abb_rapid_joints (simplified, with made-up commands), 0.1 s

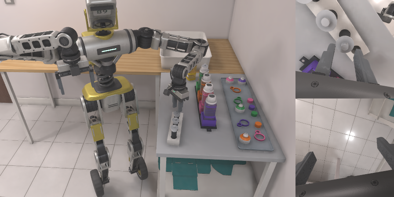R joints 133 52 -103 114 -58 99 -118, 348 -204 365, 0 0 -100, 0 100 0, 110. L joints 68 63 -75 120 -101 91 -28, 371 252 128, 0 0 -100, -99 -10 0, 35. Torso joints 475. Base. Camera 1232 -284 903, -75 32 -58, 41 91 -2
T_ROB_R: MoveAbsJ [132.8,52.1,-103.4,114.4,-57.9,98.5,-118.4], v10, fine, tool0;
T_ROB_R: g_MoveTo 110.0;
T_ROB_L: MoveAbsJ [67.9,63.1,-75.0,120.1,-100.9,90.9,-28.3], v10, fine, tool0;
T_ROB_L: g_MoveTo 34.6;
Set_torso [475.1];
Set_base [0.0,0.0,0.0];

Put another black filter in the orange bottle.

T_ROB_L: MoveAbsJ [66.2,63.0,-75.9,119.6,-102.8,89.0,-28.6], v100, fine, tool0;
